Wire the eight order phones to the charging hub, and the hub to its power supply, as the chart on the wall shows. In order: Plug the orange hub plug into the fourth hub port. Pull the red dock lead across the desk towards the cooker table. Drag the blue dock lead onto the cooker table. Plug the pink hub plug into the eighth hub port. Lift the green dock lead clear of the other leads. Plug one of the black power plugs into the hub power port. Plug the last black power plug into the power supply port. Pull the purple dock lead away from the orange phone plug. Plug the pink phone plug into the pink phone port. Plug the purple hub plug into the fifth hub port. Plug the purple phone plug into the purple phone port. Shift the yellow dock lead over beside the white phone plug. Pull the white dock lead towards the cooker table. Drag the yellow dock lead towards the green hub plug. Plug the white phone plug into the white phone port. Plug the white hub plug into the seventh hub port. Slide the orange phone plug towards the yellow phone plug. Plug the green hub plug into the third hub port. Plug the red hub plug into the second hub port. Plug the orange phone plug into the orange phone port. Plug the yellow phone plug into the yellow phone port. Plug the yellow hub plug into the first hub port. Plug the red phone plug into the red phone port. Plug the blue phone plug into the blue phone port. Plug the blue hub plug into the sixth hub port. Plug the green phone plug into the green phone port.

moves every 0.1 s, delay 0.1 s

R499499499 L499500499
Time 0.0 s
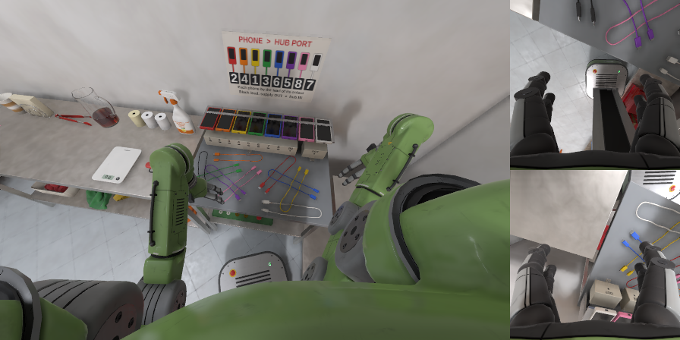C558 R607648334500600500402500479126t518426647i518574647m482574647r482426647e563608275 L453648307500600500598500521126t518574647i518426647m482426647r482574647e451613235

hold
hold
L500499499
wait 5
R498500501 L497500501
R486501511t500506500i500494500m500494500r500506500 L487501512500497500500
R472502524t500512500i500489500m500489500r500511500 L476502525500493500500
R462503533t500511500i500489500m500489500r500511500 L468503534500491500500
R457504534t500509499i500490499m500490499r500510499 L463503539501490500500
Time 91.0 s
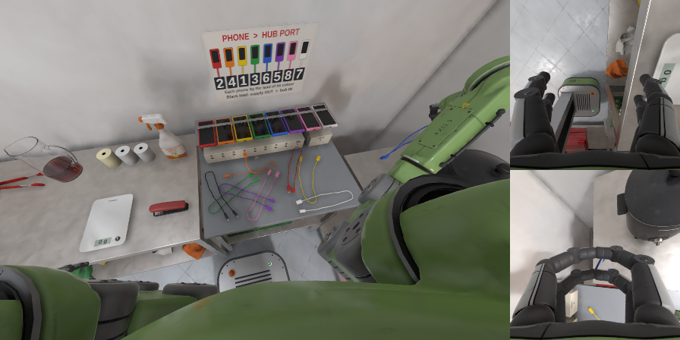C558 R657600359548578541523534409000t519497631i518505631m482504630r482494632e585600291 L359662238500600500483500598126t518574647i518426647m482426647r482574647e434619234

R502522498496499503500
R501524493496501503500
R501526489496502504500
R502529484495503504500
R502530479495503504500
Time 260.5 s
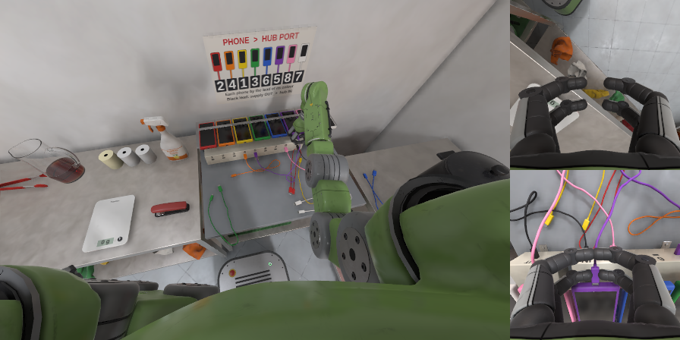C558 R555657388500600500402500479000t518493627i518504627m482512630r482488630e551602312 L359662239500600500446500416021t518518631i518482630m482481630r482519631e434618235

R499497505t500496502i500503501m500495498r500505498
R499497507t500496502i500505502m500497498r500503498
R498498508
R499499505t500504498i500495497m500490495r500510495
Rt500515490i500480485m500477484r500523484
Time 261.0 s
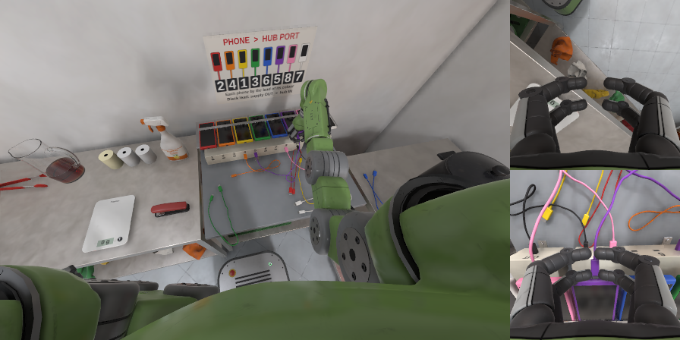C558 R555657390500600500402500479003t518488629i518507629m482512630r482488631e551601313 L359662239500600500446500416021t518518631i518482630m482481630r482519631e434618234

R500498500t500522482i500471472m500468472r500533471
Rt500519485i500474475
Rt500514489i500478481m500472477r500529477
Rt500510492i500482486m500476482r500525482
Rt500506495i500487491m500481488r500520487
R500499499t500502498i500493495m500486492r500514492
Rt500498501i500499500m500492496r500508496
Rt500495502i500504502m500497498r500503498
Rm500497499
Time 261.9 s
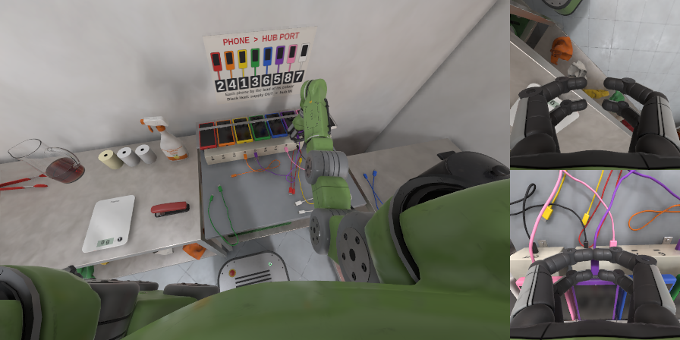C558 R555657390500600500402500479000t518492627i518504627m482511630r482488631e551601313 L359662239500600500446500416021t518518631i518482630m482481630r482519631e434618234

Rt500498501
Rt500510494i500487491m500482489r500518489
Rt500520486i500474478m500471477r500529477
Rt500521483i500472473m500467469r500534469
R501499497t500515489i500477480m500471476r500530475
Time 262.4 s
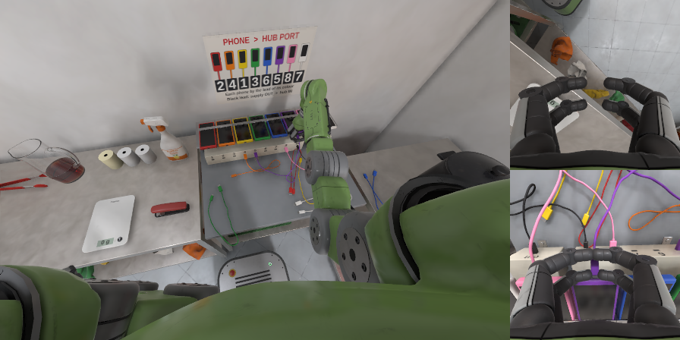C558 R555657390500600500402500479000t518493626i518504626m482511630r482488630e551601313 L359662238500600500446500416021t518518631i518482630m482481630r482519631e434618234

R503497485t500511492i500481485m500475481r500526481
R505496473t500507495i500486490m500479486r500521486
R506496466t500503497i500492494m500485490r500516490
R507497464t500499500i500498499m500490495r500510495
R505498465t500495502i500504502m500497498r500504498
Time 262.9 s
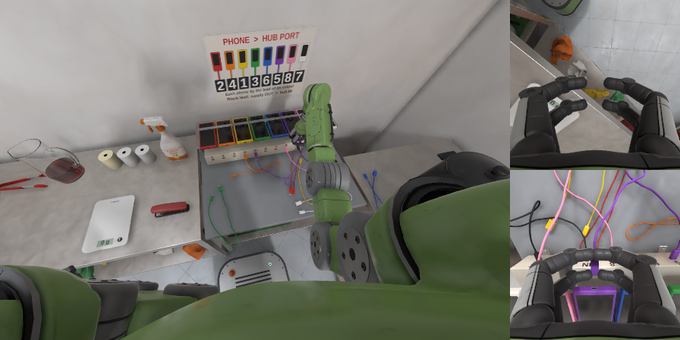C558 R556655381500600501402500479000t518493627i518503627m482511630r482488630e552605304 L359662238500600500446500416021t518518631i518482630m482481630r482519631e434618234

R500500466498497500500i500505502
R492504465498483500500i500504502m500497498
R484507464499469500500t500510494i500487491m500482489r500518489
R477509464499461500500t500520486i500474477m500471476r500529476e492511467
R473510465499457500500t500521483i500472472m500466469r500533469
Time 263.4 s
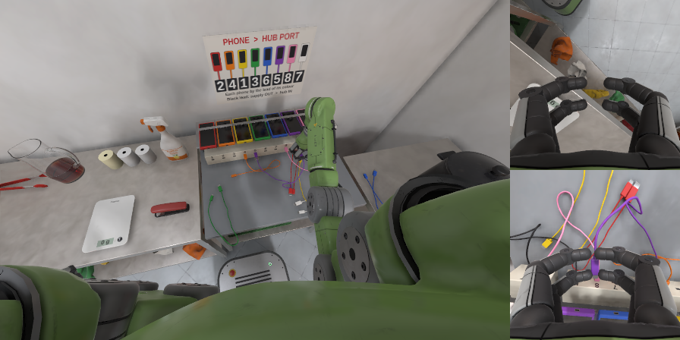C558 R554656363500600501410500457000t518490627i518505627m482512630r482488630e550609286 L359662238500600500446500416021t518518631i518482630m482481630r482519631e434618234

R471513467499456500500t500515489i500477480m500470475r500530475
R470515468499457500500t500511492i500481485m500474481r500526480
R470519471499459500500t500508495i500486490m500479486r500522486
R470521474499461500500t500504497i500491494m500484490r500517490
R470524476500462500500t500499500i500497498m500490495r500511494
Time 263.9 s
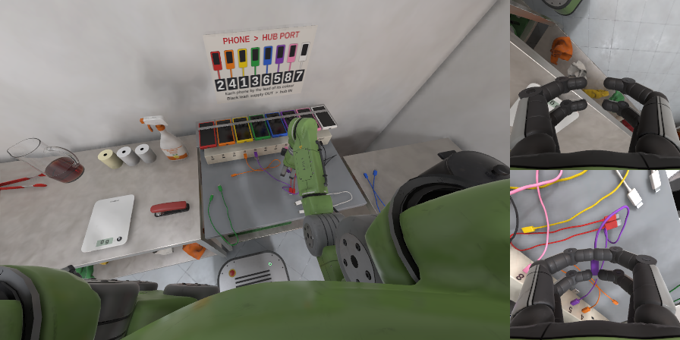C558 R538663346500600501467501406000t518493626i518504627m482511630r482488630e547612270 L359661239500600500446500416021t518518631i518482630m482481630r482519631e434617235

R470525478500463501500t500495502i500503502m500496498r500505498
R471526479499464501500t500495502i500505502m500497498r500503498
R472526480499465501500i500504502m500497498
R475523483500471501500t500510494i500488491m500482488r500518488
R479520485500479501500t500520486i500474478m500472477r500529477
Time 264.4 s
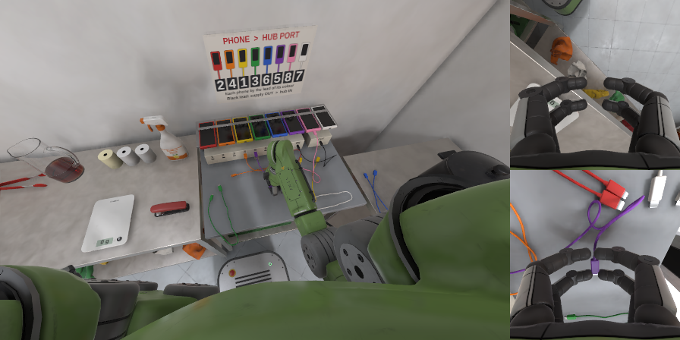C558 R522676335501600500535499406004t518488629i518507628m482511630r482488630e546616262 L359661239500600500446500416021t518518631i518482630m482481630r482519631e434617235

R484517488500489501500t500522483i500472473m500467469r500534469
R488515491t500515489i500477480m500470475r500530475
R490512493501500501500t500511492i500481485m500474481r500526480
R493510494t500509493i500484487m500476483r500524483
R497506496t500502497i500493494m500483489r500517489
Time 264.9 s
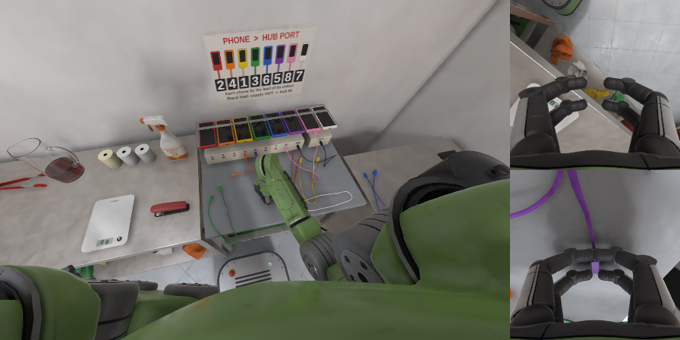C558 R513686329500600500553500415000t518493626i518504627m482512630r482488630e546619259 L359661239500600500446500416021t518518631i518482630m482481630r482519631e434617235

Rt500490502i500509501m500496497r500504497
Rt500483504i500520504m500505500r500495500
Rt500485504i500521505m500507501r500494501
Rt500492502i500513504m500508502r500493502
Rt500500501i500503501m500504501r500496501e499513501
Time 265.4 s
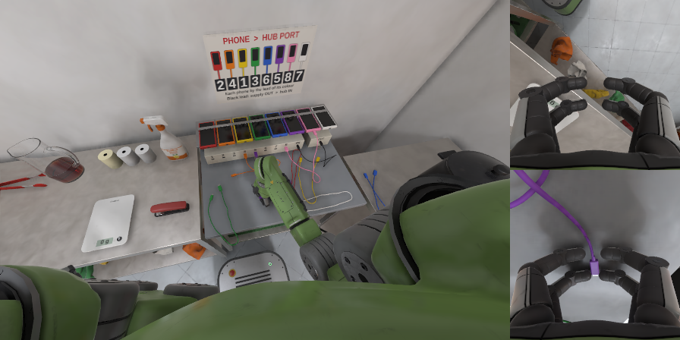C558 R512687328500600500553500415025t518478630i518519629m482515629r482485630e546620259 L359661239500600500446500416021t518518631i518482630m482481630r482519631e434617235

Ri500499500m500501500r500499500e499513501
R501498500500500500500t500503500i500497500m500499500
R503493501t500504499i500498499m500497499r500504499e500504501 Le500499500
R506488502t500510495i500489494m500487493r500513493
R512486506t500501500i500499500m500500501r500500501
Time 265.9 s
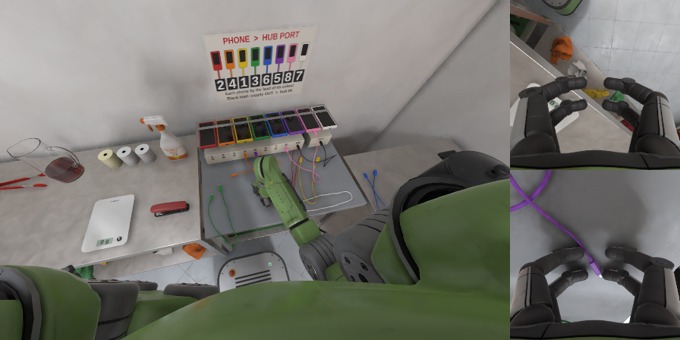C558 R512686328500600500553500415025t518480630i518521630m482518630r482482630e546622259 L359661239500600500446500416021t518518631i518482630m482481630r482519631e434617235

R516486510t500502500i500496499m500495499r500505499
R512492507t500497502i500503503m500506503r500493503
R505497502t500499501
Rm500505502
Ri500500501r500498501
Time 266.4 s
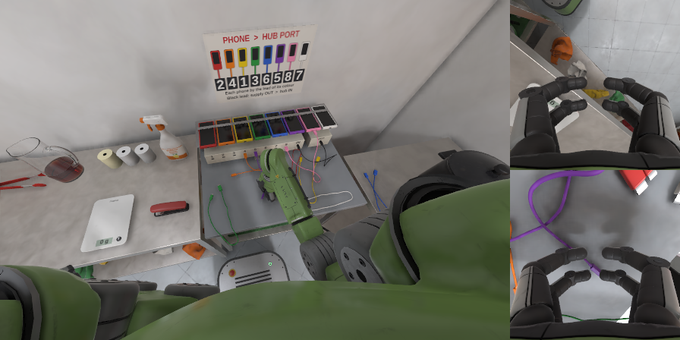C558 R517680331500600500553500415019t518482630i518517630m482515630r482485630e546620260 L359660239500600500446500416021t518518631i518482630m482481630r482519631e434616235

hold
hold
R501499500
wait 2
R501500499500498500500t500501500i500499500m500499500r500501500
R500500499500490500500t500506500i500495500m500495500r500505500
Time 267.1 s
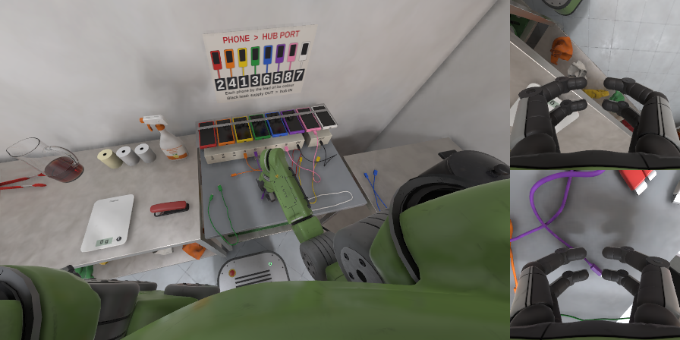C558 R517680331500600500553500415020t518482630i518517631m482517631r482483631e546620260 L359660239500600500446500416021t518518631i518482630m482481630r482519631e434616235

R498501499500482500500r500505500
R497501499500478500500i500495500m500495500r500505500
R497501500500477500500t500503500i500495500m500495500r500505500
R498501499500478500500t500503500i500495500m500495500r500505500
R498501499500478501500t500503500i500495500m500495500r500505500
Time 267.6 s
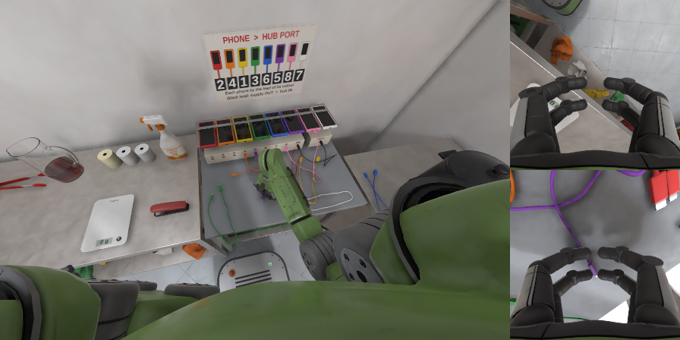C558 R516681331500600500579500439006t518489630i518511631m482510631r482489631e546619260 L359660239500600500446500416021t518518631i518482630m482481630r482519631e434616235

R498502499500478501500t500503500i500495500m500495500r500505500
R499502499500479500500t500504500i500495500m500496500r500504500
R499504500501487500500t500504501i500497500
R499506500t500500499i500498499m500498499r500502499
R497504500t500502498i500495497m500494497r500506497
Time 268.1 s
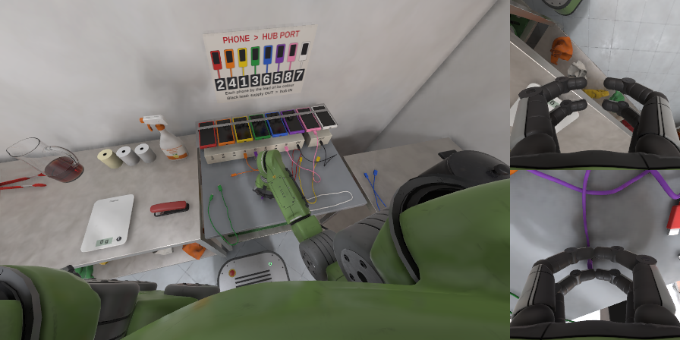C558 R515683331500600500594500467000t518493632i518506632m482506632r482493632e546618261 L359660239500600500446500416021t518518631i518482630m482481630r482519631e434616235

R496502501
R495502502
R494504502498500500500
R495507501493500502500m500495497r500504498
R497508501488503505500
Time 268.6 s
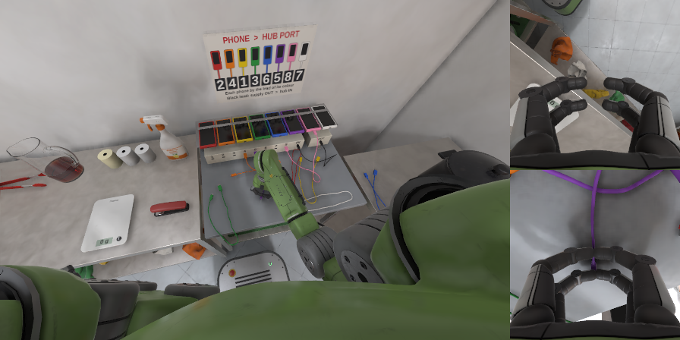C558 R512684332500600498594500467000t518493630i518505631m482507632r482495630e544619263 L359660239500600500446500416021t518518631i518482630m482481630r482519631e434616235

R497508501489516505500
R496507501493530503500
R496506502497538502500t500504498i500493496m500490496r500505499
R496505503499539501500r500505499
R498505502500527500500t500502498i500497497m500493497r500502500
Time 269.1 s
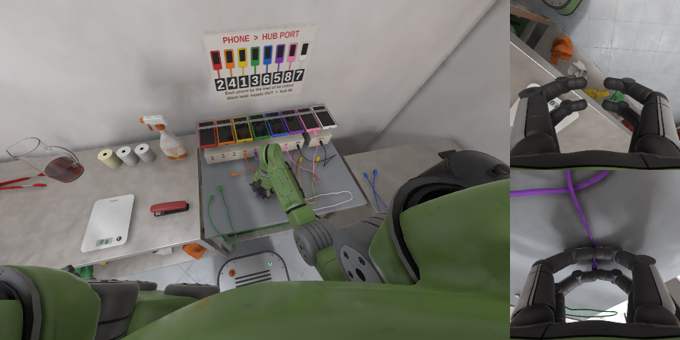C558 R509685333488599488571501430000t518493630i518504631m482508631r482496628e543621269 L359660239500600500446500416021t518518631i518482630m482481630r482519631e434616235

R500505500500512499500t500496500i500505499m500501499r500494502
Rt500493500i500510500m500506499r500489502
Rt500493501i500510501m500507500r500488503
R501501500i500510501r500487505
R502497499t500499500i500504501m500502500r500489506
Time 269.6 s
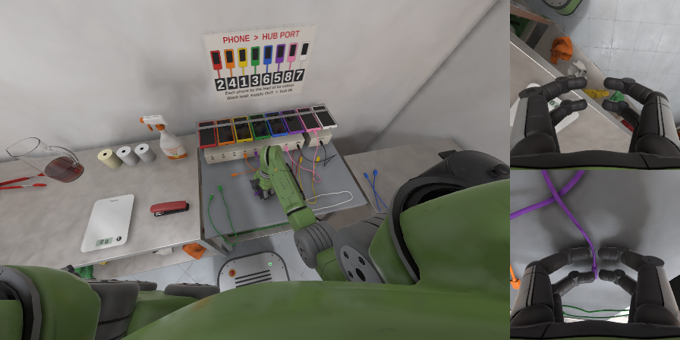C558 R508686334486599490558500419012t518486631i518513630m482514630r482491626e544622268 L359660239500600500446500416021t518518631i518482630m482481630r482519631e434616235

R504492500502497498500t500497500i500503500m500503500r500487506
R507486502504492495500r500490504
R509481504507487492500r500499500
R511481504508484490500r500504498
R508488503506489493500
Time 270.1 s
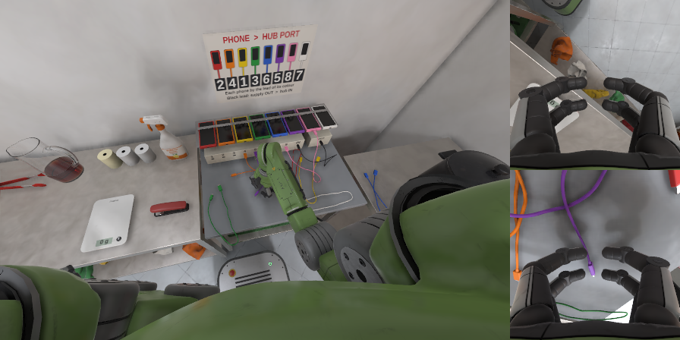C558 R512679335496600497569501428019t518483631i518517630m482517631r482478632e544620266 L359660239500600500446500416021t518518631i518482630m482481630r482519631e434616235

Rr500503499
hold
hold
R499502498500498500500t500505500i500495500m500495500r500505500e500496500
R497504497500496500500
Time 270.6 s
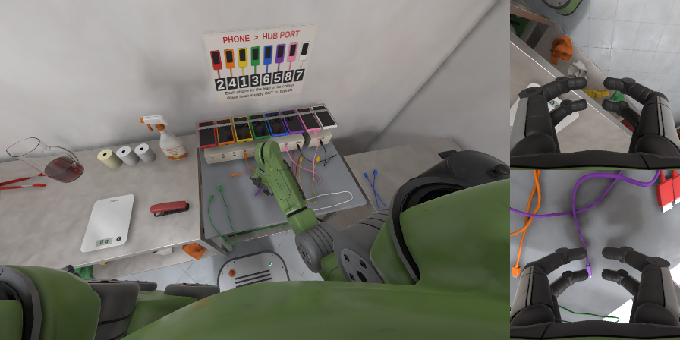C558 R513677336500600500574500433019t518483631i518517630m482517631r482482631e544619265 L359660239500600500446500416021t518518631i518482630m482481630r482519631e434616235

R496505497500496500500t500504500i500495500m500495500r500505500
R496506497500496500500t500503500i500495500m500495500r500505500
R496506496500496501500t500503500i500495500m500495500r500505500
R496505496500496501500t500504500i500495500m500495500r500505500
R496505497500497500500t500504500i500495500m500495500r500505500
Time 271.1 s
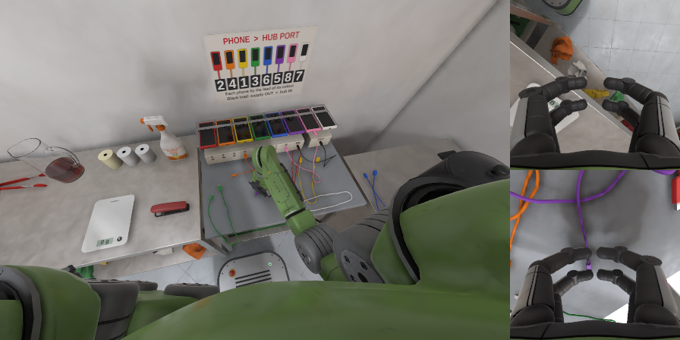C558 R510681334500600500579500439004t518489631i518509631m482509631r482490631e543619265 L359661239500600500446500416021t518518631i518482630m482481630r482519631e434617235

R497506498500497500500t500504500i500495500m500496500r500505500
R498507499t500504500i500497500m500497500
R499506500t500503498i500495497m500495497r500505497
R498503501i500496497m500495497r500505497
R496501502m500495497
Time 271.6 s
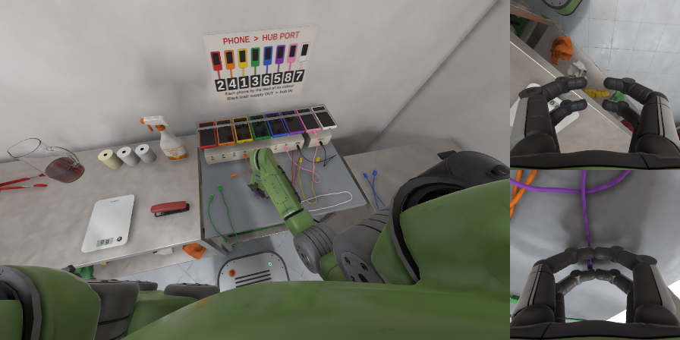C558 R509684334500600500581500442000t518493631i518506631m482506631r482494631e543621265 L359661239500600500446500416021t518518631i518482630m482481630r482519631e434617235

R495500503i500496498
R495501504
R495504504r500503499
R496505503m500495498r500503499
hold
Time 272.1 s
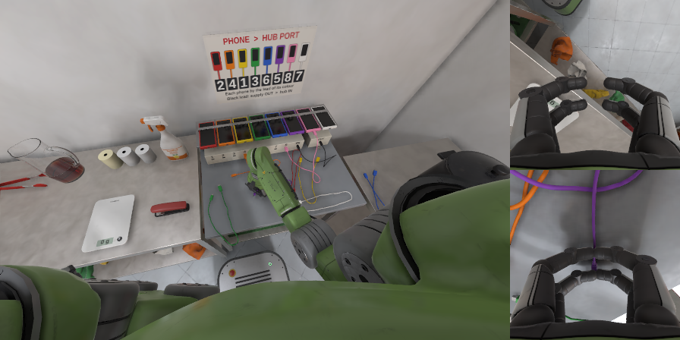C558 R506685336500600500581500442000t518493630i518505630m482508631r482495629e541621268 L359661239500600500446500416021t518518631i518482630m482481630r482519631e434617235

R500504500
Rt500501499i500497498m500495497
Rr500501500
R501503500m500495498
R501499500t500500499i500500499m500497498r500499501
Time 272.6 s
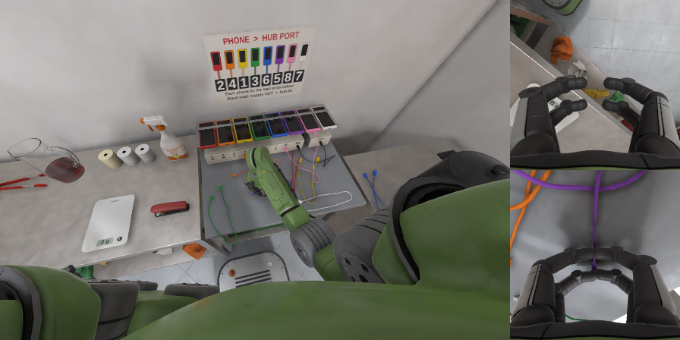C558 R505685337499600500581500442000t518492630i518505630m482508631r482495628e541621269 L359661239500600500446500416021t518518631i518482630m482481630r482519631e434617235

R501495499t500498500i500503500m500501500r500496502
R501495500t500491501i500511501m500509500r500488502
R501496501t500491501i500511501m500510500r500489501
R501497502t500494500
R501497502
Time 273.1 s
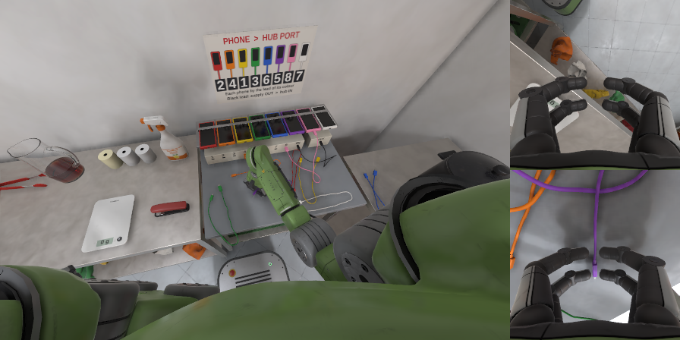C558 R505684337500600499581500442015t518484631i518515631m482515631r482485631e541620269 L359661239500600500446500416021t518518631i518482630m482481630r482519631e434617235

R501497502m500501500
R502497502
Ri500499500m500499500r500501500
hold
hold
R500510497
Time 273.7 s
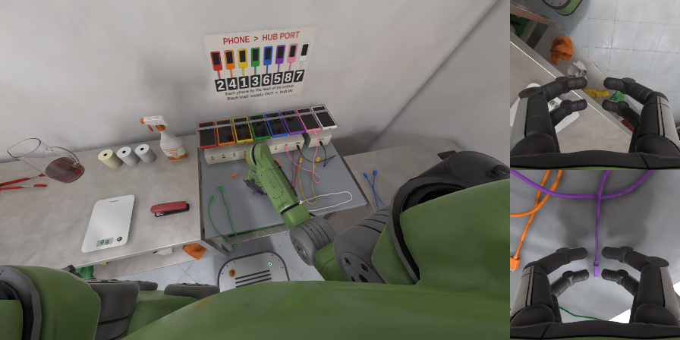C558 R506683338500600500581500442018t518483631i518517631m482517631r482483631e541620269 L359661239500600500446500416021t518518631i518482630m482481630r482519631e434617235

R500518495500499500500t500503500i500497500m500497500r500503500
R501513496t500505500i500495500m500495500r500505500
R501504499i500495500m500495500r500505500
R501501499t500504500i500494500m500495500r500505500
Rt500503500i500495500m500495500r500505500
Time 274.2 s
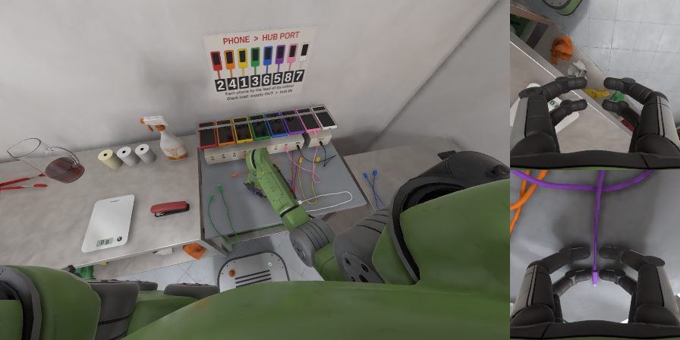C558 R505688337500600499582500442009t518487631i518512631m482512631r482488631e541622269 L359661239500600500446500416021t518518631i518482630m482481630r482519631e434617235

Rt500503500i500495500m500498500r500501500
Rt500504500i500495500m500500499
Rt500504500i500494500
Rt500505500
Rt500502499i500497499
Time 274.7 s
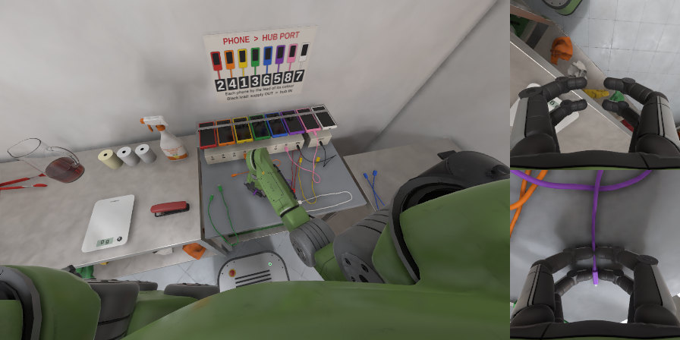C558 R505687337500600500582500442000t518492631i518507631m482511631r482489631e541622269 L359661239500600500446500416021t518518631i518482630m482481630r482519631e434617235

Rt500509493i500485489m500485492r500515491
Rt500518485i500473476m500473480r500527479
Rt500524478i500466465m500467469r500534468
Rt500522480i500468468m500468470
Rt500521482i500469470m500468471r500532471
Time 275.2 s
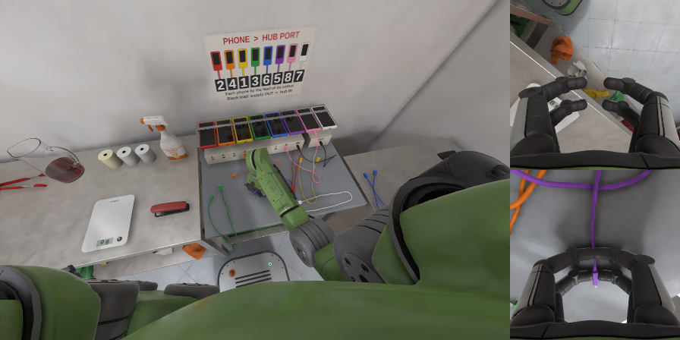C558 R505688337500600499582500442000t518495629i518503629m482509629r482491629e541622269 L359661239500600500446500416021t518518631i518482630m482481630r482519631e434617235

hold
hold
Rm500467471
hold
Rr500532472
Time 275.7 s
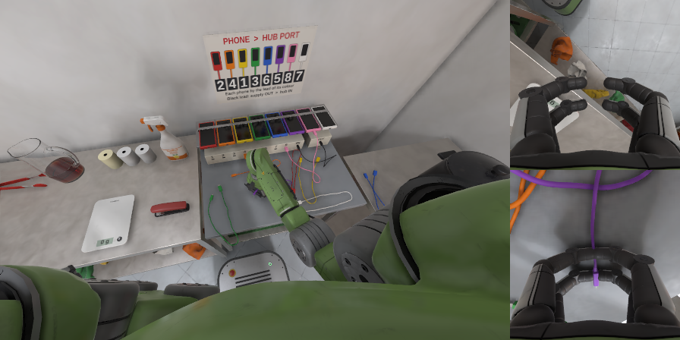C558 R505688337500600500582500442000t518495629i518504629m482509629r482492629e541622269 L359661239500600500446500416021t518518631i518482630m482481630r482519631e434617235

R501499499500500499500
R500493499496500494500
R499486498492500488500
R497488497486500481500
R496494495482500475500
R496498494481500474500
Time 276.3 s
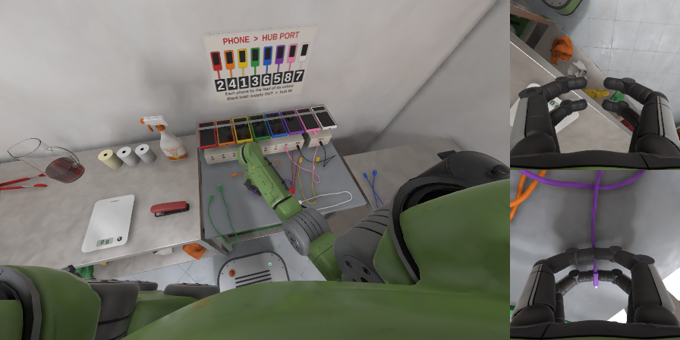C558 R505684336517598488580480444000t518495629i518504629m482509629r482492629e534617278 L359661239500600500446500416021t518518631i518482630m482481630r482519631e434617235

R496502495484500477500e461484542 Le500499500
R498503496489500484500
R500503496495499493500
R502505496t500519484i500471474m500470475r500528476
Rt500507493i500486488m500483488r500515489
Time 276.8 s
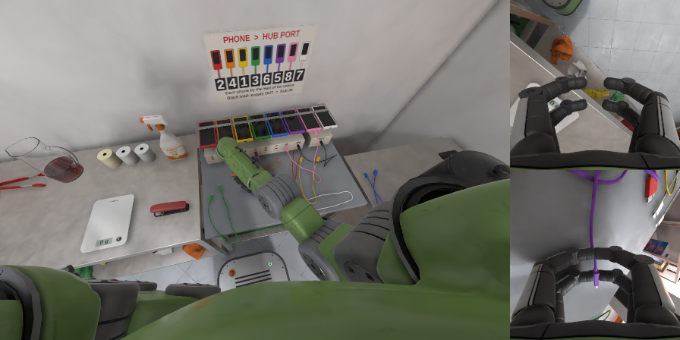C558 R505683333548581466566442453000t518495629i518504629m482509629r482493628e519607295 L360660238500600500446500416021t518518631i518482630m482481630r482519631e435616234

Rt500493501i500506499m500501499r500496500
Rt500487502i500514501m500508501r500489502
Rt500487503i500517502m500509501r500487502
Rt500486504i500514503r500486504
R502505498499500499500t500487504i500505501m500503501r500486504
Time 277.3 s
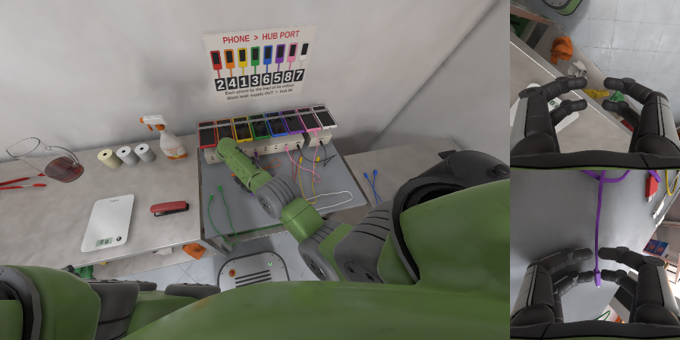C558 R504683333547582467567442453010t518489628i518515630m482516630r482490627e518608296 L359660239500600500446500416021t518518631i518482630m482481630r482519631e434616235

Rt500488503i500499500m500500501r500486504
Rt500488504m500499500r500487505
Ri500498500r500487505
Rt500488505r500487505
Rt500488505
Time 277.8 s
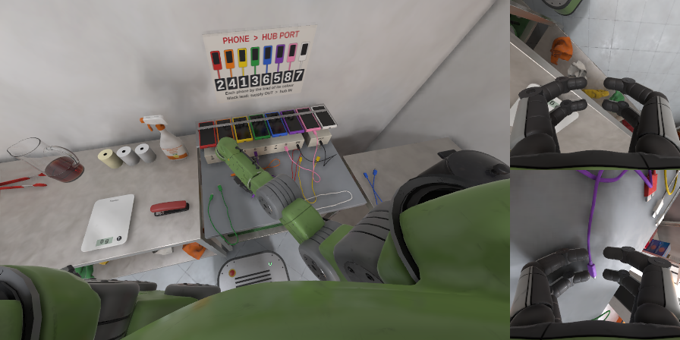C558 R504682334547582468567443452019t518484628i518518630m482519631r482484629e518608296 L359660239500600500446500416021t518518631i518482630m482481630r482519631e434616236

Rt500488505
Rt500488505r500488504
R502505499t500488506
R502501499r500488505
R502498500502500504500t500491505i500499500m500499500r500490504
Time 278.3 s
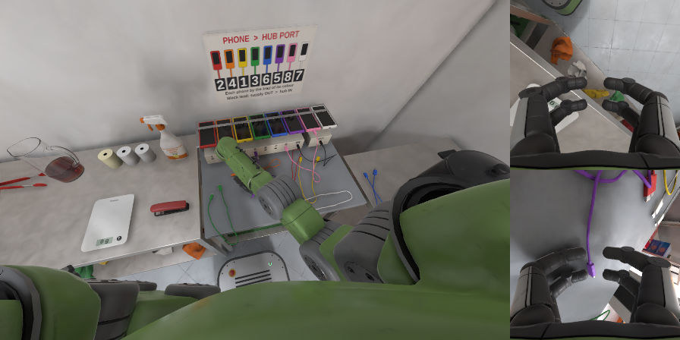C558 R504682334547582468567443452022t518480631i518518631m482519630r482480631e518608295 L359660239500600500446500416021t518518631i518482630m482481630r482519631e434616236

R503496502509500514500r500494503
R505493502515500522500t500502499i500498499m500498499r500501498
R506490502518500527500t500515492i500490495m500490495r500517491
R506491502520500529500t500508496i500501500m500500501r500494498
R505493502516500523500t500504498i500503501r500494499
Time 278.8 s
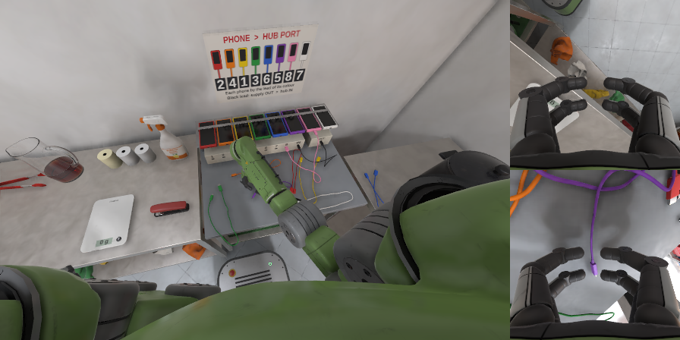C558 R505679335515598489581481444015t518482630i518513628m482513628r482481630e533614279 L360660238500600500446500416021t518518631i518482630m482481630r482519631e434616235

R502495502508500511500t500499501m500505502r500497501
Ri500502501r500505499
Rm500501500r500505500
Rr500505500
R500505497500498500500t500501500i500499500m500499500r500505500
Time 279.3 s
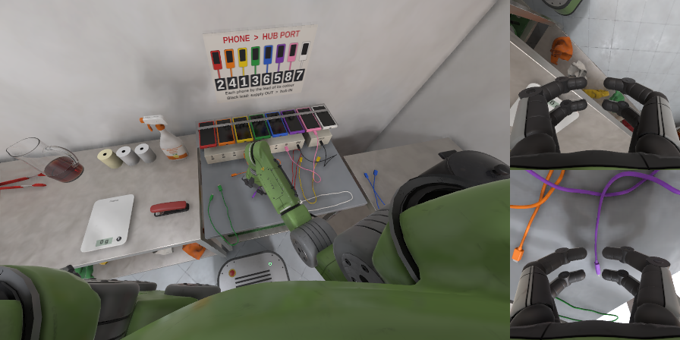C558 R505678336500600500582500443019t518482630i518517630m482517630r482478630e541619268 L359660239500600500446500416021t518518631i518482630m482481630r482519631e434616234

R499515494501493500500r500505500
R498521492501490501500t500503498i500494497m500494497r500505497
R498521493500491501500t500501500i500499500m500499500r500502500
R498514496500494500500t500503501i500496501m500496501r500504501
R500506498t500503501i500497502m500497502
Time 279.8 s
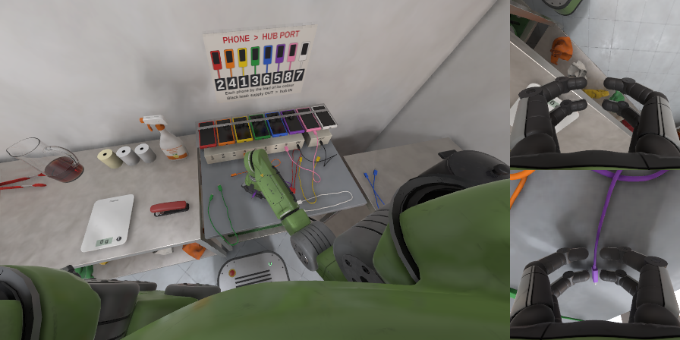C558 R504686334500600500589500454014t518484630i518514629m482514629r482484630e541622267 L359660239500600500446500416021t518518631i518482630m482481630r482519631e434616235

Rt500504501i500496501m500496501r500504501
Rt500504500i500495500m500495500r500505500
Rt500504500i500495500m500495500r500505500
Rt500504500i500495500m500499500r500501500
Rt500504500i500495500
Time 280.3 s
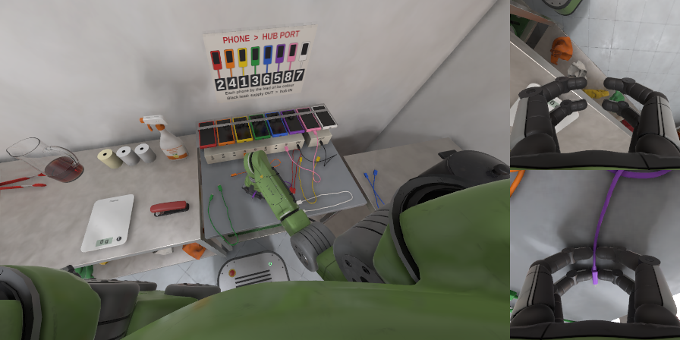C558 R503687334500600500589500455002t518490631i518508631m482510631r482489631e542622267 L359660239500600500446500416021t518518631i518482630m482481630r482519631e434616235

Rt500504499i500494499
Rt500505499i500494499
Rt500502498i500496498m500497498r500503498
Rt500511492i500483488m500482489r500518489
Rt500519483i500471474m500471476r500529476
Rt500524479i500467466m500467469r500534469
